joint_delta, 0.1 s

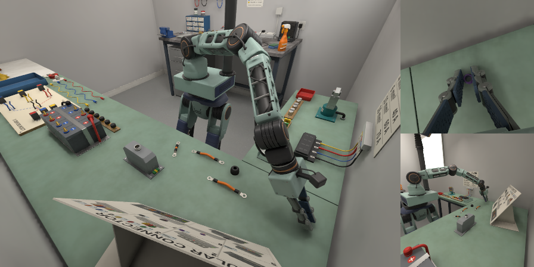R joints -72 74 -38 55 78 45 109, 410 698 882, 3 55 -83, 100 -7 -1, 17. Torso joints 407. Base. Camera 779 624 1406, -60 -50 -62, -61 79 -4

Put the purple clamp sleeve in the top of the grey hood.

R500500500500500500500490 B500500500
